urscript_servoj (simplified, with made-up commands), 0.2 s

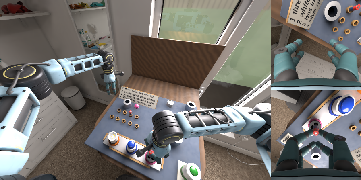R joints 79 32 -90 138 80 -93 70, 263 -57 123, 0 0 -100, 82 58 0, 8, tips 19 -12 130, 19 13 130, -19 6 128, -19 -6 128. L joints 99 33 -107 67 -78 82 -133, 587 228 152, 0 0 -100, -96 -26 0, 69, tips 19 43 131, 19 -43 131, -19 -42 131, -19 42 131. Torso joints 712. Base. Camera 136 11 596, 71 9 -69, 13 -99 0
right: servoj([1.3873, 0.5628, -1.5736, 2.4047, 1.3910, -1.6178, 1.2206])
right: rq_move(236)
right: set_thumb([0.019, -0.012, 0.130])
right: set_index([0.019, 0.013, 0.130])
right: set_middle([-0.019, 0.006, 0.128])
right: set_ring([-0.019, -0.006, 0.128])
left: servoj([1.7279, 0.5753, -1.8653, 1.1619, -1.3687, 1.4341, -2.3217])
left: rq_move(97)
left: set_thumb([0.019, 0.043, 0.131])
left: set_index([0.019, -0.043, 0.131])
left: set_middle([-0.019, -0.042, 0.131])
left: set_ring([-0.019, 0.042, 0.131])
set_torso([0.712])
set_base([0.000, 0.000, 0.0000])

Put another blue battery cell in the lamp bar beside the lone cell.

right: servoj([1.3671, 0.5614, -1.6032, 2.3953, 1.3497, -1.6015, 1.2160])
right: rq_move(255)
right: set_thumb([0.019, -0.003, 0.127])
right: set_index([0.019, -0.002, 0.124])
right: set_middle([-0.019, -0.003, 0.124])
right: set_ring([-0.019, 0.002, 0.124])
left: servoj([1.7093, 0.5416, -1.8787, 1.1973, -1.3733, 1.3980, -2.0126])
left: rq_move(96)
